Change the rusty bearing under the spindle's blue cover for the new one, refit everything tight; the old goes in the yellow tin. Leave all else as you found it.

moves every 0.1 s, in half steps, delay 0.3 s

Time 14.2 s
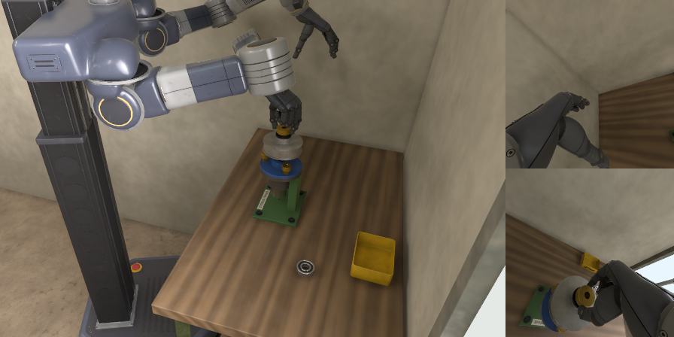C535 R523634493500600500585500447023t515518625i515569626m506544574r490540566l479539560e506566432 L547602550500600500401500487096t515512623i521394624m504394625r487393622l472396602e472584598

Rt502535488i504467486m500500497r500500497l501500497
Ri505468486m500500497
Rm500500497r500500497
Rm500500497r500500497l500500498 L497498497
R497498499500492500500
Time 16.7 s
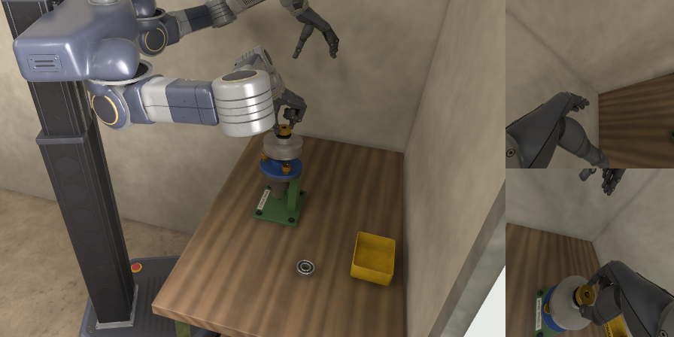C535 R523633494500600501583499556022t513521624i516570626m506545563r490543556l478542551e496569400 L547602550500600500401500487096t515512623i521394624m504394625r487393622l472396602e472584598

R497498499500500500500t501500500m500499502r500499502l500499501
Rt501501500m500499506r500500504l500498504
Rt501502500m500498507r500499503l500499503
R503500491m500499507r500498506l501499505
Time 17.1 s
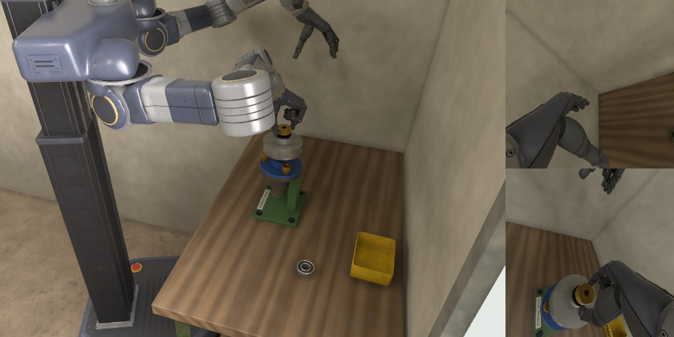C535 R523633493500600500583500556027t514517624i515573626m506545563r490543556l478542551e496569400 L547602550500600500401500487096t515512623i521394624m504394625r487393622l472396602e472584598

R512500473m500500506r500499504
R502500472r500500504l500500503
R474500489r500500502l500500502e498524486
R461498516r500500502l500500502e516530510
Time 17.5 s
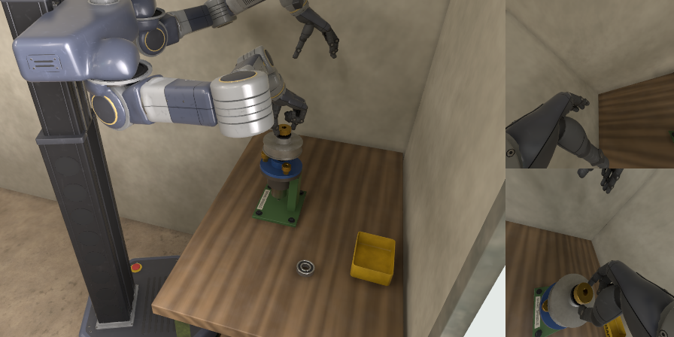C535 R524633491500600500583500556025t515519624i515574625m506543571r490541562l478540555e496569399 L547602550500600500401500487096t515512623i521394624m504394625r487393622l472396602e472584598

R469498541t500501500i500498500e529514537
R488500550i502492500r500500502e529502545
R515500535i502489500l501499501e519502534
R533498504i501493500
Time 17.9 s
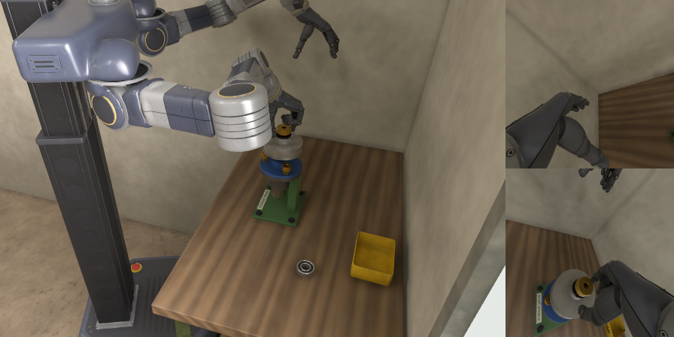C535 R521633491501600501583499555029t515519624i513582625m506543574r490541565l478540558e495573396 L547602549500600500401500487096t515512623i521394624m504394625r487393622l472396602e472584598

R535498472i500499500
R523498453t498504500i500502500
R498500454t496507500
R472500477t498505500
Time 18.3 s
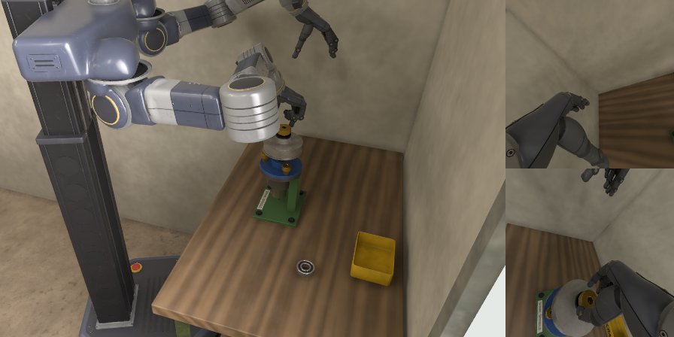C535 R524633496500600500583500556028t518515625i515571625m507543574r490541566l479539560e499574402 L547602550500600500401500487096t515512623i521394624m504394625r487393622l472396602e472584598

R457498509t500501500e502488508
R464498532
R480498550
R504498541i502490500
